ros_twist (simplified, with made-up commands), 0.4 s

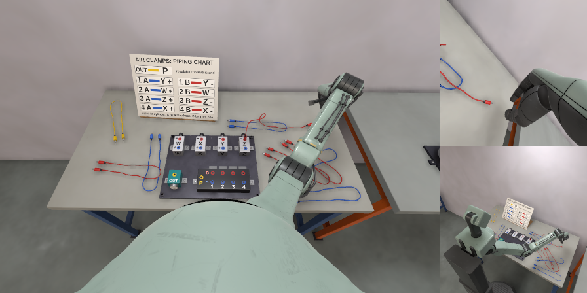R 718 -453 160, 1 -31 -95, 100 -6 3, 10, tips 20 35 149, 21 77 150, 8 52 90, -13 48 80. Base. Head 0 56. Camera 93 0 782, 56 0 -83, 0 -100 0

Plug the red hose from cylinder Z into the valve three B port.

twist: {linear: {x: 0.000, y: 0.000, z: 0.000}, angular: {x: 0.00, y: 0.00, z: 0.00}}
gripper: {position: 0.010}
thumb: {thumb_x: 0.000, thumb_y: 0.000, thumb_z: 0.000}
index: {index_x: 0.000, index_y: 0.000, index_z: 0.000}
middle: {middle_x: 0.000, middle_y: 0.000, middle_z: 0.000}
ring: {ring_x: 0.000, ring_y: 0.000, ring_z: 0.000}
cmd_vel: {linear: {x: 0.135, y: 0.000}, angular: {z: 0.001}}
head: {pan: 0.00, tilt: 0.00}
